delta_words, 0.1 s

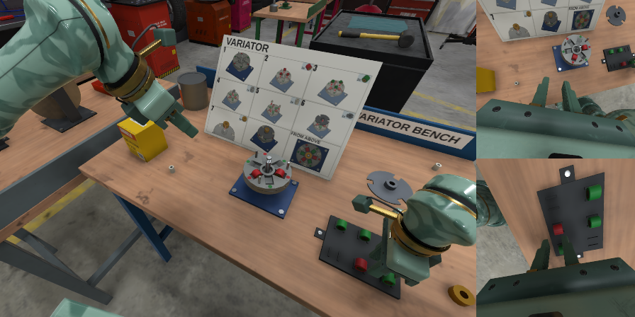R 281 452 142, -1 100 -1, 49 2 87, 25. L -102 252 335, 40 86 31, 60 1 -80, 27. Base. Camera 520, 0 72 70, 100 0 0

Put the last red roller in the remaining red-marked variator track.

R down 5 away 3 tipaway 0 L right 0 B500500500
